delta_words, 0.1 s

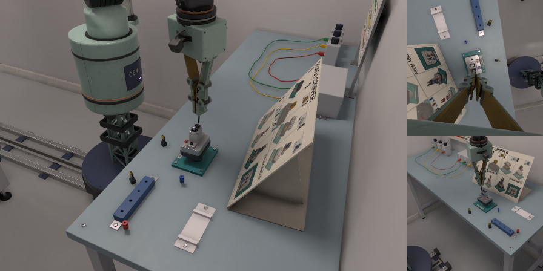R 0 455 719, 4 100 5, -69 0 72, 3. Camera 629, 1 61 79, 100 -2 0

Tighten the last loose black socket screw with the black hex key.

R left 1 down 1 away 1 cw 8 close 3
